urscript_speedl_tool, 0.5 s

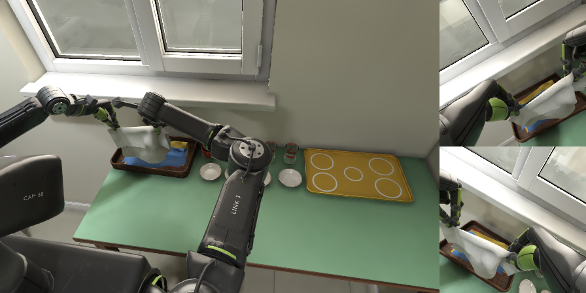R -236 603 683, -21 98 7, 13 -5 99, 0, tips 14 39 126, 23 50 126, 8 50 126, -10 43 56, -22 42 51. L -396 602 710, 23 97 -1, -22 5 -97, 0, tips 14 -40 126, 26 -46 124, 6 -51 127, -10 -43 56, -22 -42 51. Base. Camera 819, -3 71 70, 100 5 0

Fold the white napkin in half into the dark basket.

speedl(in_tool([0.001, -0.003, -0.002, 0.00, 0.00, 0.00]), a=5) # right
rq_move(255) # right
set_thumb([0.000, 0.000, 0.000]) # right
set_index([0.000, 0.000, 0.000]) # right
set_middle([0.000, 0.000, 0.000]) # right
set_ring([0.000, 0.000, 0.000]) # right
set_little([0.000, 0.000, 0.000]) # right
speedl(in_tool([0.000, 0.000, -0.002, 0.00, 0.00, 0.00]), a=5) # left
rq_move(255) # left
set_thumb([0.000, 0.000, 0.000]) # left
set_index([0.000, 0.000, 0.000]) # left
set_middle([0.000, 0.000, 0.000]) # left
set_ring([0.000, 0.000, 0.000]) # left
set_little([0.000, 0.000, 0.000]) # left
set_base([0.000, 0.000, 0.000])
